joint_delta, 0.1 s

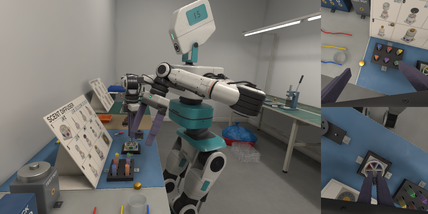R joints 84 3 -84 87 -97 95 -100, 414 59 87, 1 1 -100, -6 100 1, 11. L joints 86 68 -72 129 -103 93 65, 436 285 174, 38 4 -93, 11 -99 0, 128. Torso joints 348. Base. Camera 641 918 449, -39 -89 -24, -92 39 5

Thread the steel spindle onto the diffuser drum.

R497499498496501500498489 B500500500
